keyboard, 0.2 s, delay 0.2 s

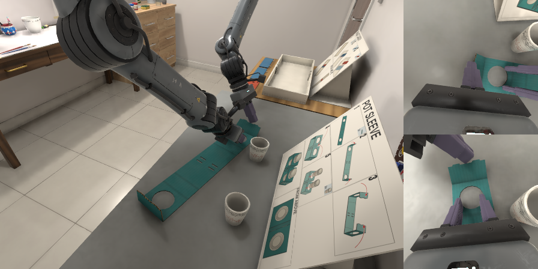R 146 492 649, 46 69 56, 77 0 -64, 40. L 218 466 727, 45 82 -36, -63 1 -77, 0. Base. Camera 513, 3 60 80, 100 -5 0

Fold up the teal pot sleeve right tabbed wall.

L> a12 f3 s15
